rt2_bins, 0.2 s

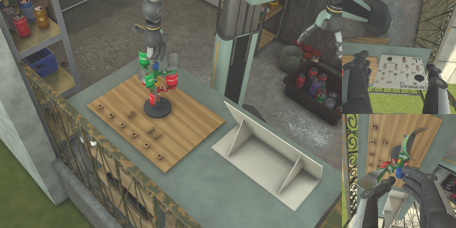R 165 -584 320, 0 0 -100, -70 71 0, 14, tips 0 -17 145, 23 15 147, 0 15 147, -23 15 147. L 482 -48 448, 0 0 -100, 93 37 0, 126, tips 0 76 145, 23 -74 147, 0 -74 147, -23 -74 147. Camera 1229 -950 1232, -62 25 -75, 38 92 0

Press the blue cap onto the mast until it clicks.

0 128 128 128 128 128 128 244 128 129 126 128 125 127 128 124 127 128 125 127 128 128 128 128 128 128 0 128 128 128 128 128 128 128 128 128 128 128 128
